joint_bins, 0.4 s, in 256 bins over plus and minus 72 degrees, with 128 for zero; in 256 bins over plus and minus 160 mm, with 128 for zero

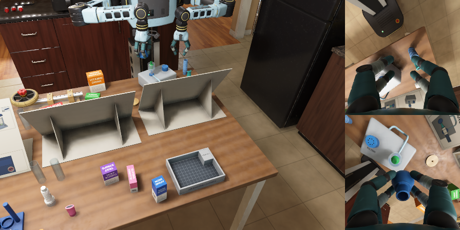R joints 94 53 -85 120 -84 96 -70, 404 -171 1076, 1 0 -100, 73 -68 1, 26, tips 19 -20 131, 19 23 130, -19 24 131, -19 -21 131. L joints 85 38 -88 127 -94 91 148, 341 77 1011, 0 0 -100, 52 86 0, 34, tips 19 25 131, 19 -25 131, -19 -25 131, -19 25 130. Torso joints 755. Base. Camera 1576 -543 1731, -68 32 -66, 40 91 3

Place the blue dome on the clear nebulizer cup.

125 126 127 129 125 126 112 24 128 128 128 128 128 128 128 128 128 128 128 128 128 128 128 128 128 128 128 78 128 128 128 128 128 128 128 128 128 128 128 128 128 128 128 128
